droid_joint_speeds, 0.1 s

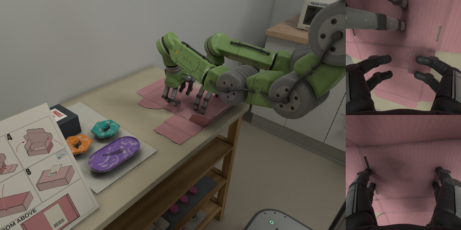R joints -21 -5 69 36 42 -123 -25, 509 -34 14, 1 0 -100, 2 100 0, 126, tips 18 -74 147, 18 75 146, -18 74 146, -18 -74 146. L joints -8 20 42 40 58 -122 -35, 604 55 38, 1 -27 -96, -3 96 -27, 44, tips 18 30 130, 18 -30 130, -18 -30 131, -18 31 131. Torso joints 695. Base. Camera -2 785 603, 54 -62 -57, -74 -67 1

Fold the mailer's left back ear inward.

[0.00, 0.00, 0.00, 0.00, 0.00, 0.00, 0.00, 0.07, 0.000, 0.000, 0.000, 0.000, 0.000, 0.000, 0.000, 0.000, 0.000, 0.000, 0.000, 0.000, 0.17, -0.26, 0.50, 0.04, 0.16, -0.61, 0.25, 0.64, 0.000, 0.000, 0.000, 0.000, 0.000, 0.000, 0.000, 0.000, 0.000, 0.000, 0.009, -0.002, 0.000, 0.000, 0.000, 0.00]
